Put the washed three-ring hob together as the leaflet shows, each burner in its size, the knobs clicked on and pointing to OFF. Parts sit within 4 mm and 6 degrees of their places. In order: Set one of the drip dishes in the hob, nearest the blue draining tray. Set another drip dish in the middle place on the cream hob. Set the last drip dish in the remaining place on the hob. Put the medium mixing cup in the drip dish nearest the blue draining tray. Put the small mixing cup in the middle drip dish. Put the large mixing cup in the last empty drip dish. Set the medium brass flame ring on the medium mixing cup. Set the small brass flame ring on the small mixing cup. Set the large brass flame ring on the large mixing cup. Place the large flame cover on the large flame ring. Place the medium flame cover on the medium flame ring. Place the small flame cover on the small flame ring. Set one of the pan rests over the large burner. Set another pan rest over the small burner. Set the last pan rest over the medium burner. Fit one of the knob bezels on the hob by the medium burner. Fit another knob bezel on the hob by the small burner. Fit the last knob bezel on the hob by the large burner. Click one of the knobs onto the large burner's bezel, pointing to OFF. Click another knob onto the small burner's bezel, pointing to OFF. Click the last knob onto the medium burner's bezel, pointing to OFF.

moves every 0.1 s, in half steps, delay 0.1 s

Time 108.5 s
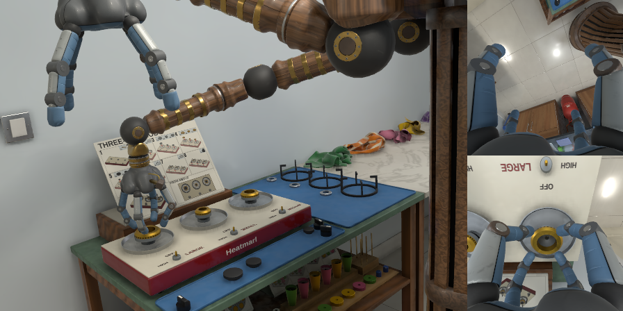C515 R426630576500600500401500511067t500457678i544500678m500544678r454500678e520537617 L453521430500600500551500586195t500610679i610500679m500390679r390500679e474464531

R592498454m500498501r503500501e523508547
R597510451t500502500i499500500m500499500r501500500e524518537
R597516451t500507498i491500497m500490497r509500497e522520531
R595520451t500500499i499500500m500499500r502500500e518520522
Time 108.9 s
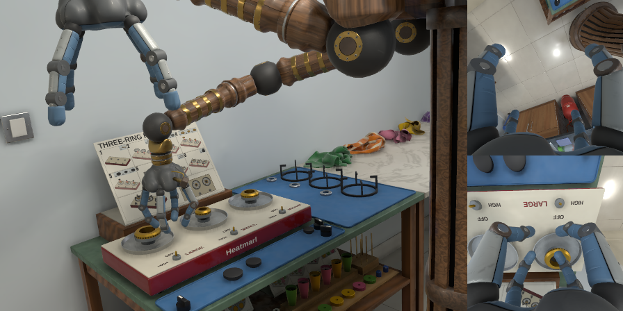C515 R445629567499600500401499511065t500458679i542500679m500543679r457500679e526537630 L453521430500600500551500586195t500610679i610500679m500390679r390500679e474464531

R593524452t500499500e516524515
R593526452e517530511
R595528454e515530507
R590526457i501500500e512524505
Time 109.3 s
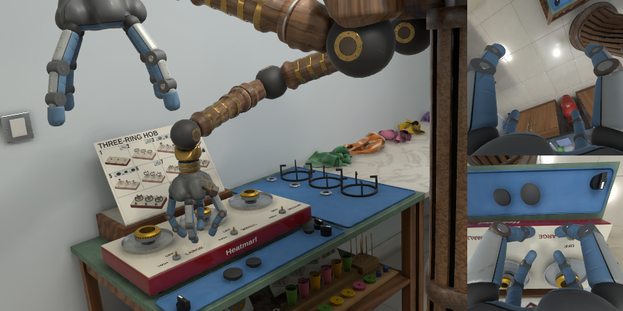C515 R465634556500600500401500511062t500459679i541500679m500541679r459500679e530542635 L453521430500600500551500586195t500610679i610500679m500390679r390500679e474464531

R580526459e508524499
R563534467e508530494
R545544477500500500500e508532491
R526550487e508530491
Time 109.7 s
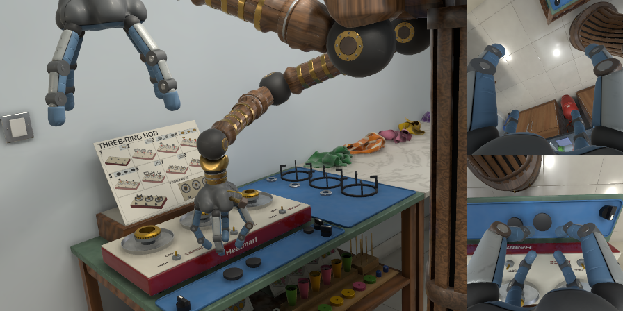C515 R482640548500600500401500511063t500458679i541500679m500541679r459500679e533547636 L453521430500600500551500586195t500610679i610500679m500390679r390500679e474464531

R513546497e505524491
R504526501
R503506500
hold
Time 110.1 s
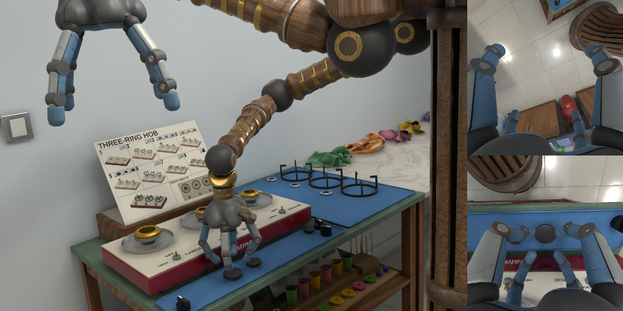C515 R485650546500600500401500511063t500458679i541500679m500541679r459500679e534552634 L453521430500600500551500586195t500610679i610500679m500390679r390500679e474465531

hold
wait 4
R502500501
hold
R502498501
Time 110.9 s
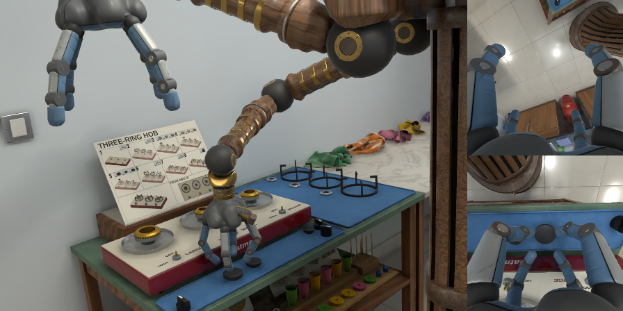C515 R485650546500600500401500511063t500458679i541500679m500541679r459500679e534552634 L453521430500600500551500586195t500610679i610500679m500390679r390500679e474464531

hold
hold
R504520501
R506540499
R506544499
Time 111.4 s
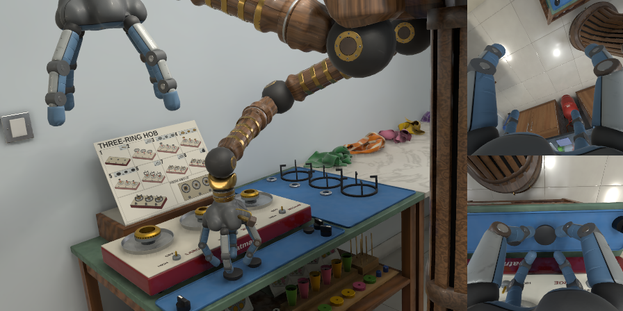C515 R485653546500600500401500511063t500458679i541500679m500541679r459500679e534553634 L453521430500600500551500586195t500610679i610500679m500390679r390500679e474464531

R502536501t500502500i497500500m500497500r503500500
R502520501t500508500i492500500m500491500r505500500
R503508500t500511500i490500500m500490500r506500500e500500497
Rt500505500i495500500m500494500r506500500
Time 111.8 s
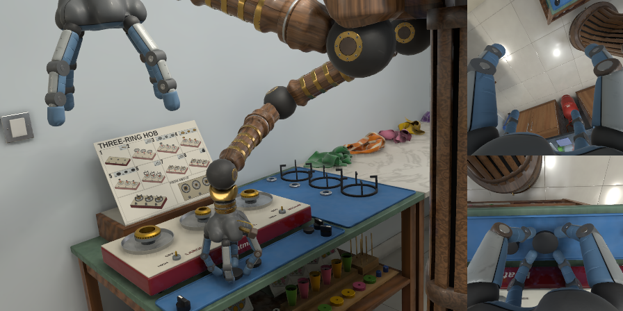C515 R485660546500600500401500511054t500463679i537500679m500537679r462500679e535558632 L453521430500600500551500586195t500610679i610500679m500390679r390500679e474464531

Rt500499500i500500499m500499500r506500500
Rt500504498i495500498m500493497r505500498
Rt500509497i488500496m500488495r509500496
Rt500513495i482500493m500483492r514500493
Rm500483493
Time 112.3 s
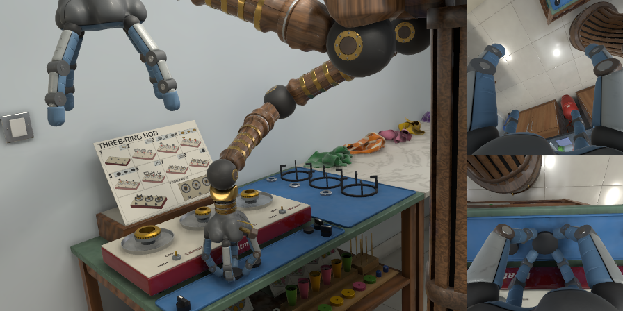C515 R485660546500600500401500511050t500465679i535500679m500535679r465500679e535557632 L453521430500600500551500586195t500610679i610500679m500390679r390500679e474464531

Rr514500494
hold
R502494501
R502474501
R500452503
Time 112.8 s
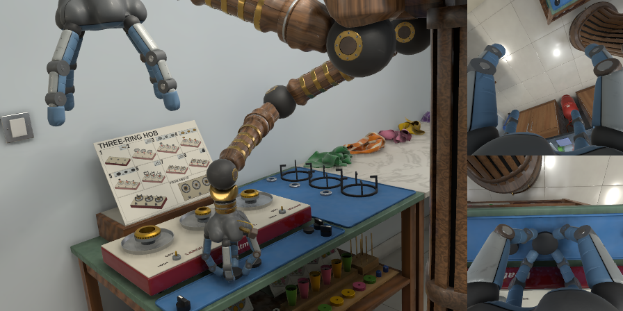C515 R485659546500600500401500511050t500465679i535500679m500535679r465500679e535557632 L453521430500600500551500586195t500610679i610500679m500390679r390500679e474464531

R488430508e489462514
R473416514e486452514
R454420524e485454509
R439434533e486460504
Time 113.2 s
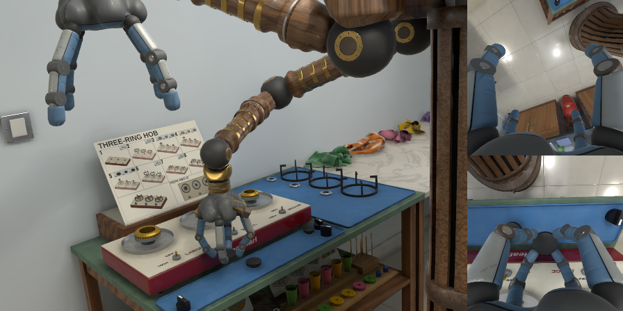C515 R480643548499600500401499511050t500465679i535500679m500535679r465500679e533550635 L453521430500600500551500586195t500610679i610500679m500390679r390500679e474464531

R426452540e485468496
R418464544e485474490
R415470547e483478483
R415472547e482480480
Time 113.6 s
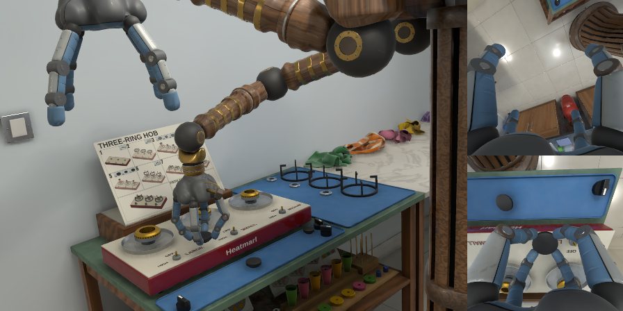C515 R463634557500600500401500511050t500465679i535500679m500535679r465500679e530542635 L453521430500600500551500586195t500610679i610500679m500390679r390500679e474464531

R415472547i484499493m502484493r514501494e479482472
R416474545e477480468
R415478547e476486460
R412482547e474490450
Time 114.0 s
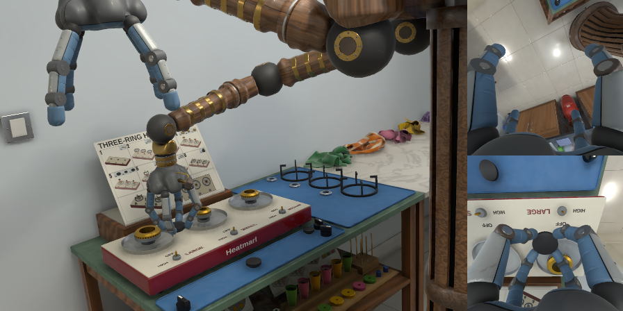C515 R443629567501600500401501511050t500465679i535500679m500535679r465500679e526538630 L453521430500600500551500586195t500610679i610500679m500390679r390500679e474464531

R415488547e471490440
R420496543500500503500e472496430
R443510531e476502434
R468520520e485514446
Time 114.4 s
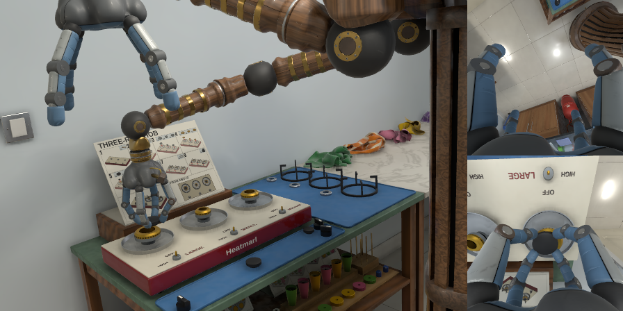C515 R425627577501600499401502511050t500465679i535500679m500535679r465500679e520535618 L453521430500600500551500586195t500610679i610500679m500390679r390500679e474464531

R487514510e491510467
Re496506483
R504498501
hold
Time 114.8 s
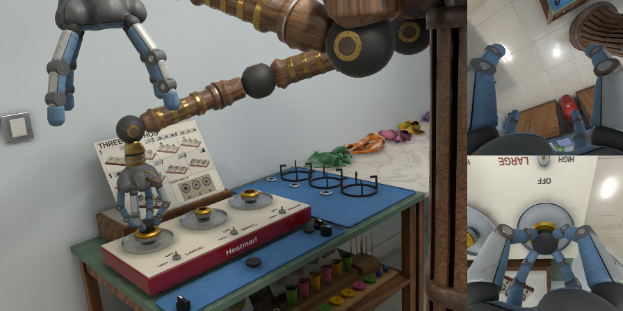C515 R421630579501600500401501511050t500465679i535500679m500535679r465500679e519536612 L453521430500600500551500586195t500610679i610500679m500390679r390500679e474464531

Ri484500493m500484493r514499494
hold
hold
hold
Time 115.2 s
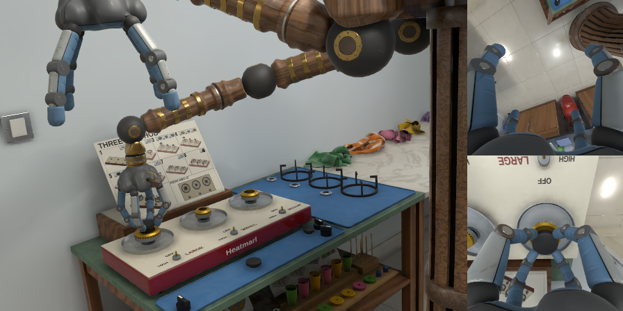C515 R422630579500600500401500511050t500465679i535500679m500535679r465500679e519537612 L453521430500600500551500586195t500610679i610500679m500390679r390500679e474464531

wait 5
R506498499
R506502499
R504506501
R503508500
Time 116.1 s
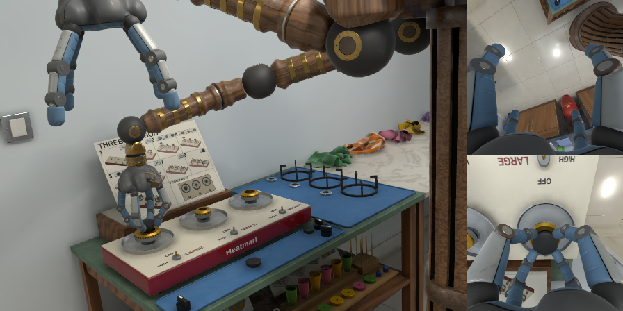C515 R422631579500600500401500511050t500465679i535500679m500535679r465500679e519537613 L453521430500600500551500586195t500610679i610500679m500390679r390500679e474464531

R503508500
R504506501
R504502501
hold
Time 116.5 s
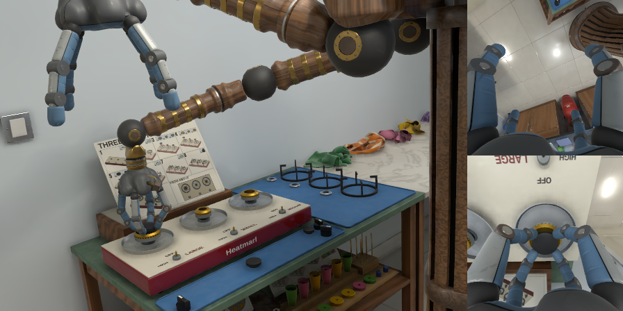C515 R422633579500600500401500511049t500465679i535500679m500535679r465500679e519538611 L453521430500600500551500586195t500610679i610500679m500390679r390500679e474464531

hold
hold
Ri484499493m502484494
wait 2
R504496501t500506498i492500497m501492497r507500497
Rt500501500i500501500m499500500r501500500
Rt500499500i501500500m500501500r499500500
Rt500498500i501500500m500501500r498500500
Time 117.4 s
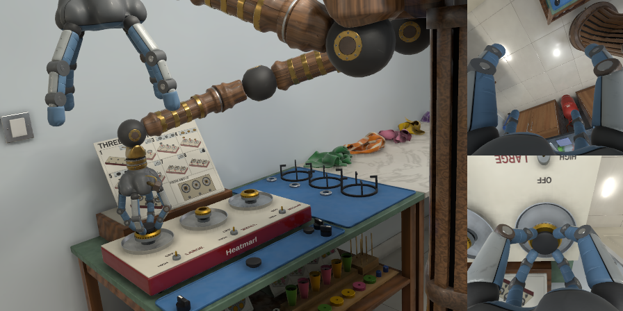C515 R422633579500600500401500511051t500464679i536500679m500536679r464500679e519538611 L453521430500600500551500586195t500610679i610500679m500390679r390500679e474464531

R506496499t500498500i502500500m500502500r498500500
Rt500497500i502500500m500503500r497500500
Rt500495500i505500500m500505500r495500500
hold
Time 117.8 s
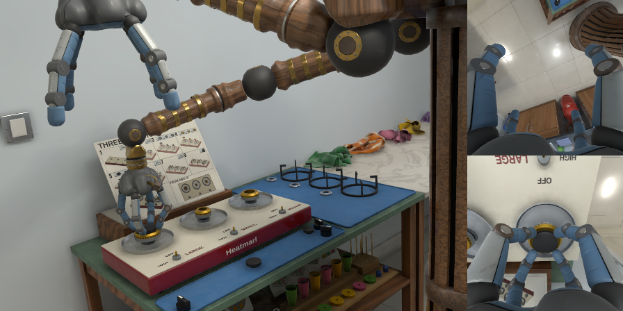C515 R422632579500600500401500511057t500461680i538500679m500538679r462500679e519538612 L453521430500600500551500586195t500610679i610500679m500390679r390500679e474464531

Rt500498499
R506494499t500504500i497500500m500497500r503500500
R511474499t500506498i493500498m500493498r506500498
R524456496t500502500i497500500m500497500r502500500
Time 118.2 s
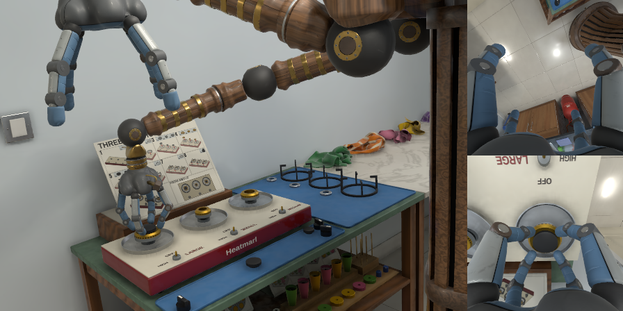C515 R422632578500600500401500511060t500460679i540500679m500540679r460500679e519538612 L453521430500600500551500586195t500610679i610500679m500390679r390500679e474464531

R552458491t500503499i495500499m500495499r504500499e514482555
R578474484t500500501i501500501m500501501r500500501e524492569
R595492479i501500500m500501500e531502569
R604504477e533512563
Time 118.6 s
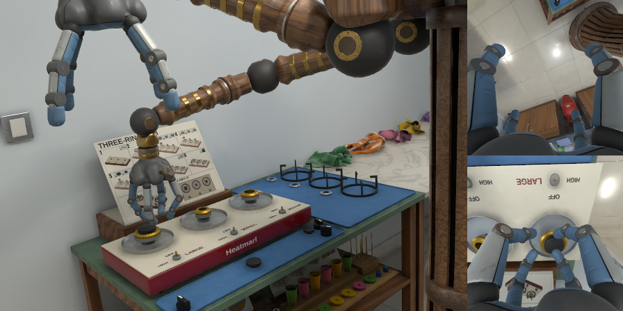C515 R434625576499600500401499511053t500463679i536500679m500536679r463500679e523535626 L453521430500600500551500586195t500610679i610500679m500390679r390500679e474464531

R610516476i501500500e534516556
R611524475
R610526473
R610528473e530526533
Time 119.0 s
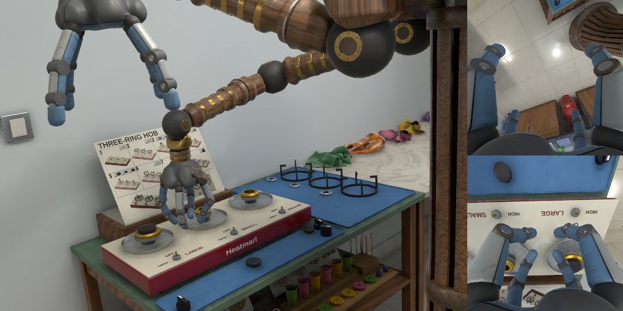C515 R457628570499600500401499511055t500463679i538500679m500538679r462500679e531537640 L453521430500600500551500586195t500610679i610500679m500390679r390500679e474464530

R608528475e528522528
R608528475e528524526
R608528475
R604528477
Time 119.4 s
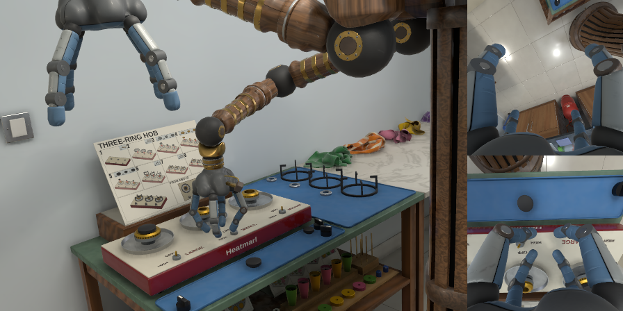C515 R481635564499600500401499511055t500463679i538500679m500538679r462500679e539542648 L453521430500600500551500586195t500610679i610500679m500390679r390500679e474464530

R589536480e521530509
R571544483
R547548490
R528550494
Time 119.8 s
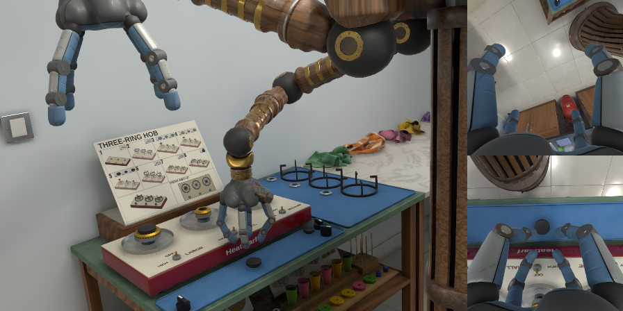C515 R498643560499600500401499511055t500463679i538500679m500538679r462500679e544549651 L453521430500600500551500586195t500610679i610500679m500390679r390500679e474464530

R513534497
hold
hold
hold
hold
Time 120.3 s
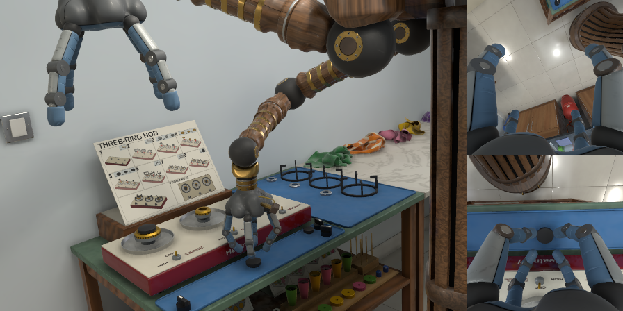C515 R500649559500600500401500511055t500463679i538500679m500538679r462500679e546554650 L453521430500600500551500586195t500610679i610500679m500390679r390500679e474464530

hold
hold
R502500501
hold
R502500501
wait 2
R503520500e498506493
R503540503e499514489
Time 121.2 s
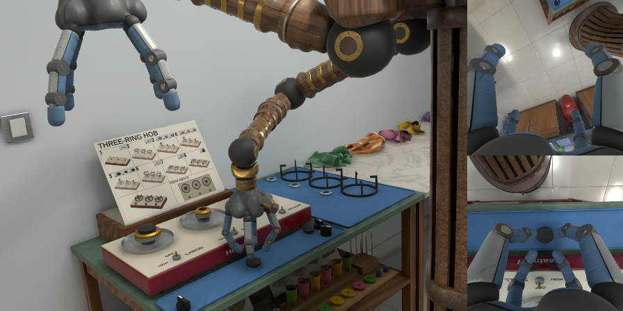C515 R500650560500600500401500511055t500463679i538500679m500538679r462500679e546554650 L453521430500600500551500586195t500610679i610500679m500390679r390500679e474464530

R503544503
R502536501t500504500i497500500m500497500r503500500
R503522500502500501500t500509500i491500500m500492500r509500500
R503508500t500506500i494500500m500494500r506500500
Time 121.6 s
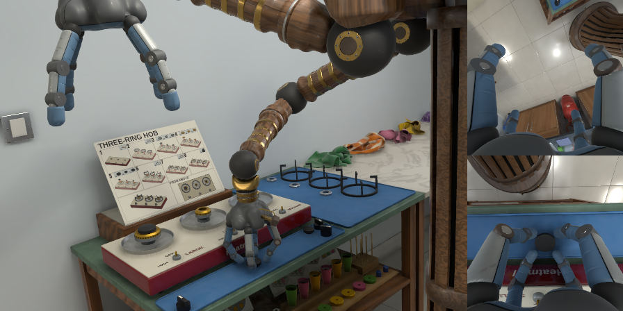C515 R500659560500600500401500511052t500465679i536500679m500537679r463500679e546557648 L453521430500600500551500586195t500610679i610500679m500390679r390500679e474464530

R503500500500500500500t500504498i494500498m500494498r507500498
Rt500507496i490500495m500489495r511500495
Rt500510495i486500493m500485493r515500493
hold
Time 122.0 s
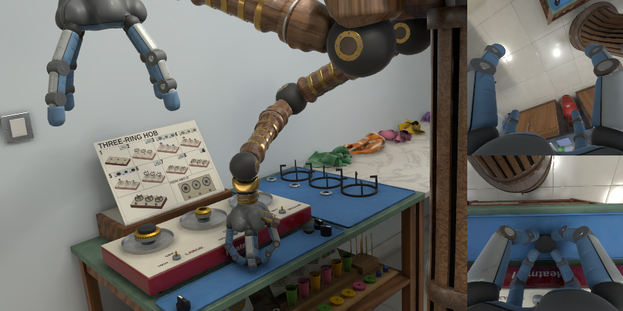C515 R500659560500600500401500511041t500470678i530500678m500531678r469500678e546558647 L453521430500600500551500586195t500610679i610500679m500390679r390500679e474464530

Ri488500495
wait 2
R503474503
R504446508
R503424525e503456531
